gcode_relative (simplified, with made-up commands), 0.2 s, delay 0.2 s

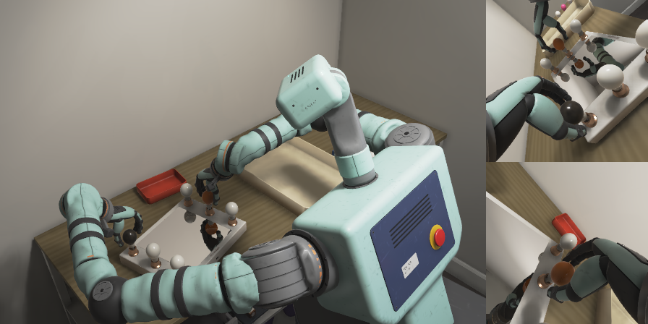R 614 -1 95, -1 1 -100, 100 -5 -1, 45, tips 13 11 105, 17 68 105, 3 68 105. L 650 240 96, 0 0 -100, -14 99 0, 45, tips 12 -10 105, 18 -68 106, 3 -68 105. Base. Camera -232 676 995, 58 -56 -59, -71 -70 -4

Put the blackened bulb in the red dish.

T1 G91 G1 X-0.3 Y0.1 Z0.5 A0.0 B0.1 C-5.2 S22.5
T1 M100 (thumb) 0.0 9.5 0.0
T1 M100 (index) 0.0 -9.4 0.0
T1 M100 (middle) 0.0 -9.5 0.0
T2 G91 G1 X0.7 Y0.4 Z0.4 A0.3 B-0.1 C-5.4 S23.0
T2 M100 (thumb) 0.0 -9.4 0.0
T2 M100 (index) 0.0 9.5 0.0
T2 M100 (middle) 0.0 9.5 0.0
